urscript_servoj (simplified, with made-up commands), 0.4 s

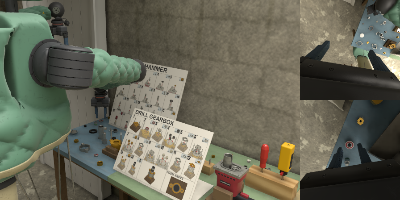R joints 78 -12 -110 55 90 -69 36, 790 330 38, 0 0 -100, 54 -84 0, 42. L joints 99 77 -84 117 -82 102 -141, 625 477 480, 0 0 -100, -3 -100 0, 110. Torso joints 745. Base. Camera -545 -955 762, 78 53 -32, 57 -82 1
right: servoj([1.3608, -0.2085, -1.9194, 0.9564, 1.5660, -1.2010, 0.6300])
right: rq_move(158)
left: servoj([1.7306, 1.3485, -1.4632, 2.0507, -1.4238, 1.7839, -2.4522])
left: rq_move(0)
set_torso([0.745])
set_base([0.000, 0.000, 0.0000])

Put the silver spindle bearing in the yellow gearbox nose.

right: servoj([1.3311, -0.2183, -1.9220, 0.9246, 1.5495, -1.1817, 0.6253])
set_base([0.000, 0.000, -0.0001])
